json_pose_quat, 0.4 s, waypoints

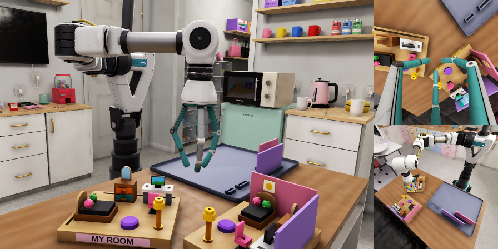R 715 -328 145, 0 -1 -100, 96 28 0, 34, tips 0 -23 199, 20 12 199, -21 12 199. Base. Camera 1124 -841 374, -64 74 -20, 75 66 3
{"arm": {"position": [0.715, -0.328, 0.145], "rotation": [0.003, 0.599, 0.801, -0.001], "gripper": 0.034, "thumb": [0.000, -0.023, 0.199], "index": [0.020, 0.012, 0.199], "middle": [-0.021, 0.012, 0.199]}, "base": [0.000, 0.000, 0.000]}

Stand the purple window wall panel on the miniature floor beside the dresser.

{"arm": {"position": [0.717, -0.157, 0.145], "rotation": [0.000, 0.642, 0.767, -0.001], "index": [0.020, 0.011, 0.199]}}
